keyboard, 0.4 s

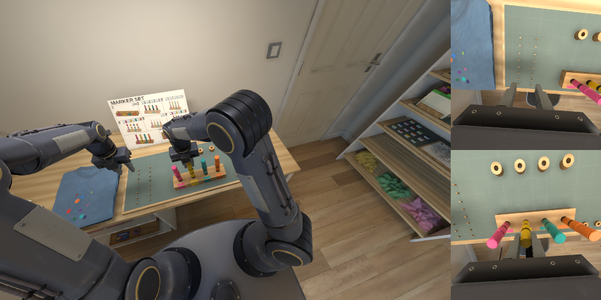R -165 584 367, 0 100 0, 96 0 29, 21. L -421 558 321, 0 100 0, 96 0 28, 39. Base. Camera 758, 0 79 61, 100 0 0

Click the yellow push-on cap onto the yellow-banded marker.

R> f11 x6
